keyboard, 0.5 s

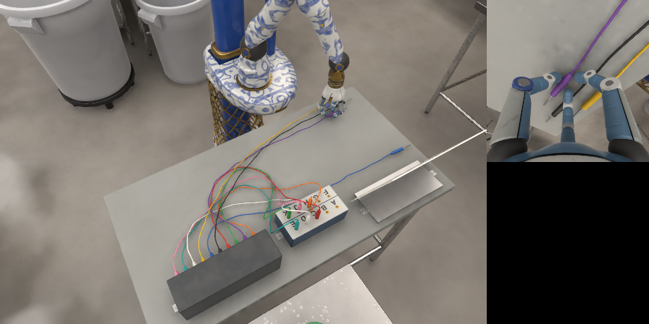R 330 1110 996, 4 100 -9, -56 10 82, 25, tips 0 -21 146, 18 10 146, -18 11 146. Base. Camera 2007, -3 83 56, 100 4 0

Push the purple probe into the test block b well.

> f4 s1 x4 thumb 0 -4 2 index 6 3 3 middle 0 0 3
